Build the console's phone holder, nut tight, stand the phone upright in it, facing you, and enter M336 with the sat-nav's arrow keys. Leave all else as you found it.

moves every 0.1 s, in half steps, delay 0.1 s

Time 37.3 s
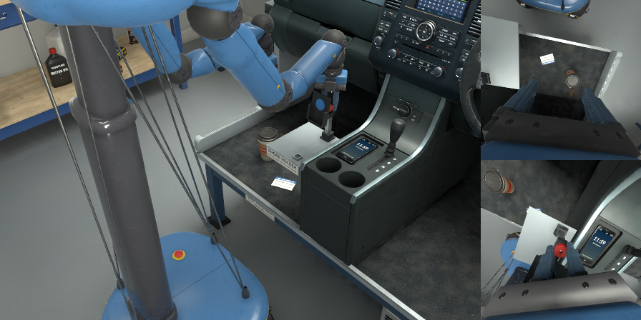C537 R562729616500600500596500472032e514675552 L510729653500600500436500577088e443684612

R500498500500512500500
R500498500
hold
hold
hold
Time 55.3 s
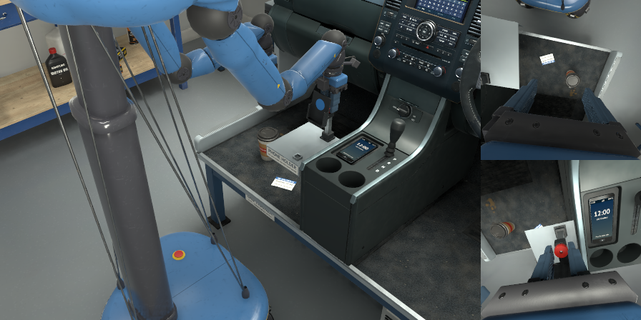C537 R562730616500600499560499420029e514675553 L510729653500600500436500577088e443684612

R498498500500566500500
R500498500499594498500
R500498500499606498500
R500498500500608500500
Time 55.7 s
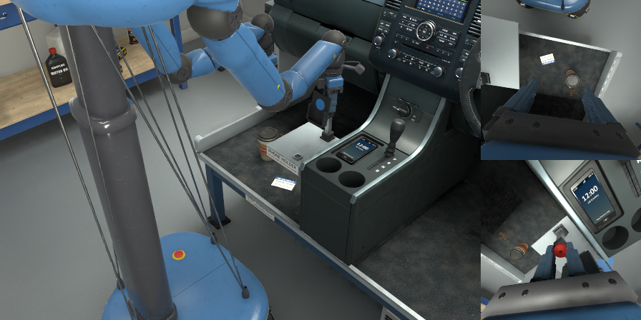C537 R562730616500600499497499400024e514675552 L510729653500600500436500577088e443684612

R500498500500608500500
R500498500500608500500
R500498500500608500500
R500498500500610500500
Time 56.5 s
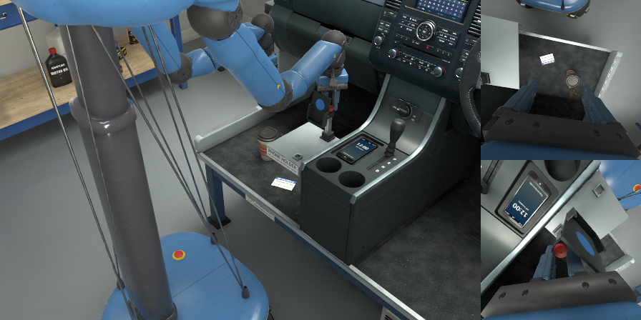C537 R562730616500600500401500512024e514675552 L510729653499600500436500577088e443684612

R498498500500608500500
R498498500498608500500
R498498500498610500500
R498498500500610500500
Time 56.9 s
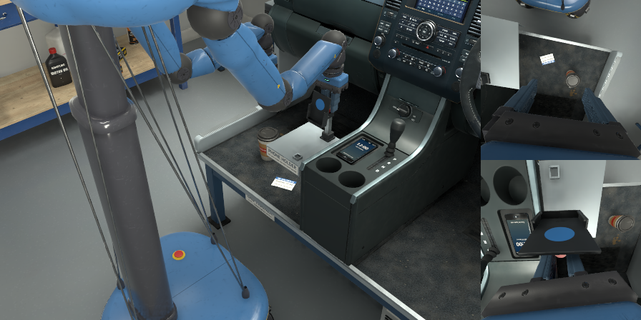C537 R562730616500600499433500574024e514675553 L510729653499600500436500577088e443684612

R498498500500608500500
R498498500500608500500
R498498500500608500500
R498498500500608500500
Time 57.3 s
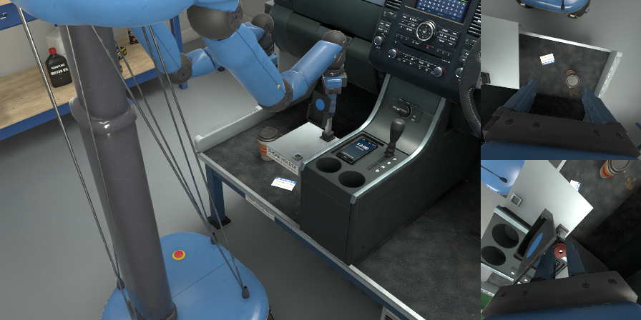C537 R562730616500600500520500598024e514675552 L510729653499600500436500577088e443684612

R498498500500610500500
R498498501500610500500
R498498501500608500500
R498498501500608500500
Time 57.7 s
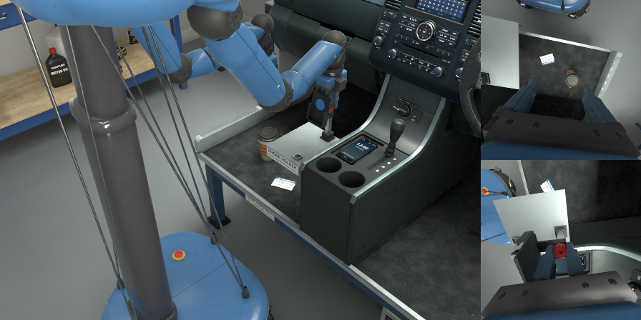C537 R562730616500600500580500560024e514675552 L510729653500600500436500577088e443684612

R498498501500608500500
R498498501500606500510
R498498501500588500506
R498496501500566500500
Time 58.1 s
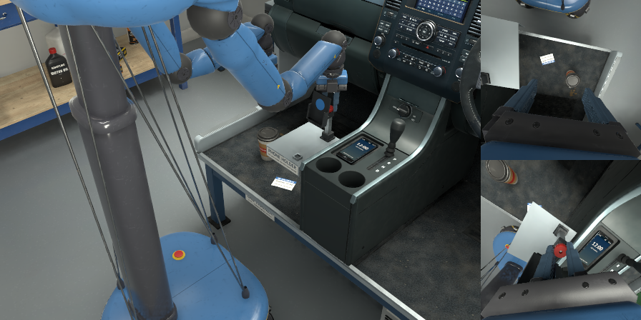C537 R562730616500600500598500478024e514675552 L510729653500600500436500577088e443684612

R498496501500536500500
R500498500
hold
R500500498500500500500
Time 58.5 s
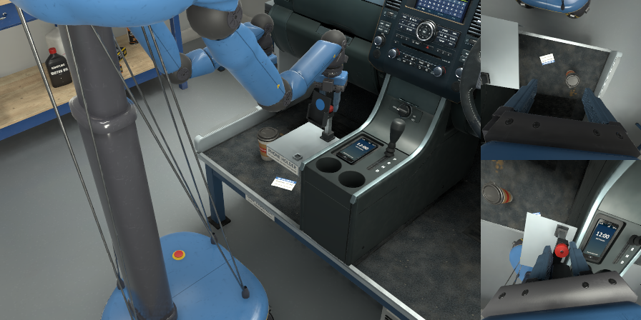C537 R562730616500600500593500463034e514675552 L510729653500600500436500577088e443684612

hold
hold
hold
R500500500500484500500
R500502500500464500500
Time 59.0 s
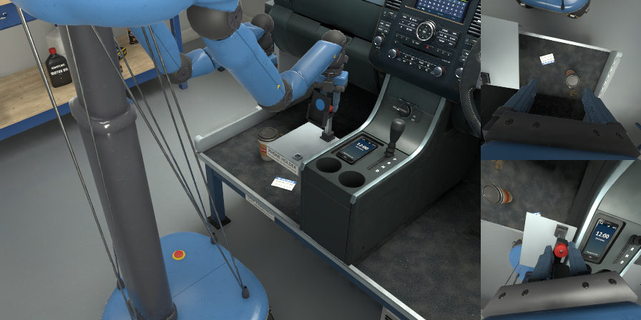C537 R562730616500600500593500463030e514675552 L510729653500600500436500577088e443684612

R500500500500434500500
R500500500500406500500
R500498500500394500500
R500498500500392500500
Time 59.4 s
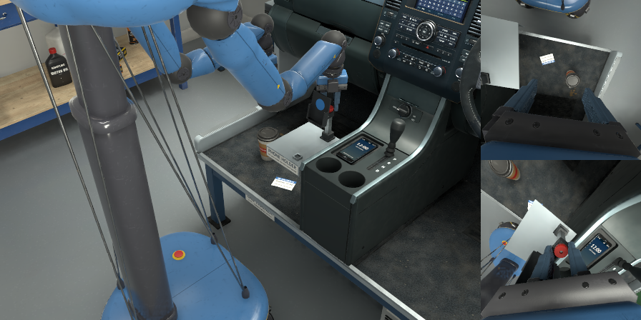C537 R562730616500600499599500510030e514675552 L510729653500600500436500577088e443684612

R500500500500392500500
R498500500500392500500
R498500500500392502500
R500500500500390502500
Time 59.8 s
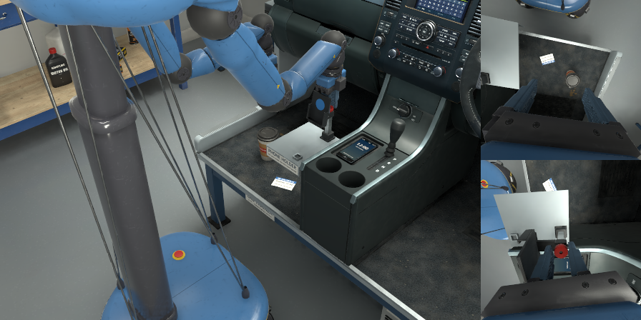C537 R562730616500600500560500580030e514675552 L510729653500600500436500577088e443684612

R500498500500392500500
R500498500500392500500
R500500500500392500500
R500500500500392500500
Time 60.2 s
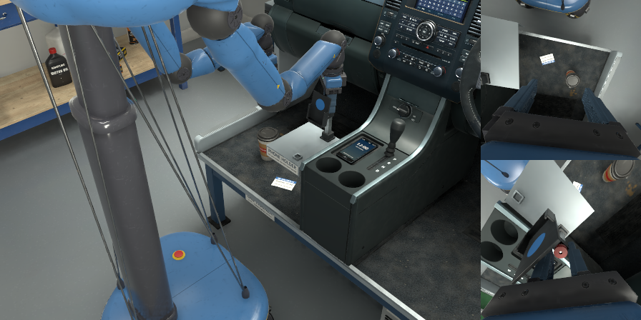C537 R562730616500600499482501598030e514675552 L510729653500600500436500577088e443684612

R500500500500390502500
R500498500500390502500
R500498500500392500500
R500500500500392500500
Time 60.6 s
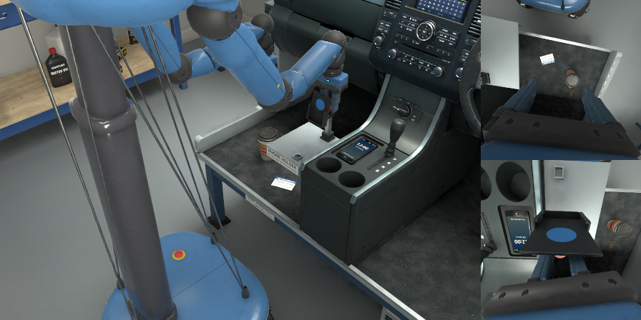C537 R562730616500600499410500543030e514675553 L510729653500600500436500577088e443684612

R498500500500392500500
R500498498500392500500
R500500498500392500500
R500500500500392500500
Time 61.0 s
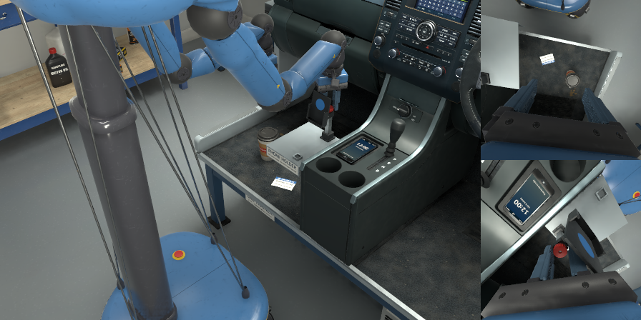C537 R562730616500600499404500473030e514675552 L510729653500600500436500577088e443684612

R500500500500392502500
R500498500500390502500
R500498500500390500500
R498500500500392500500
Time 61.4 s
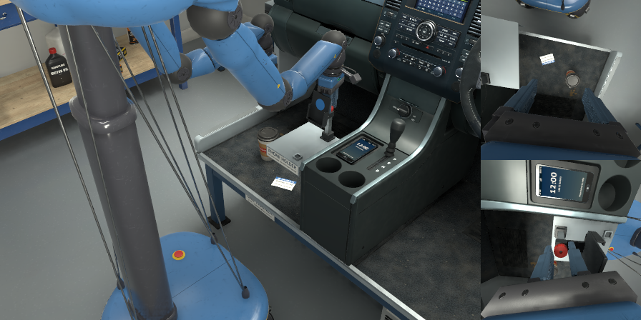C537 R562730616500600499455499411030e514675553 L510729653500600500436500577088e443684612

R498500500500392500500
R500500500502394500500
R500498500502412500500
R500498500500436500500
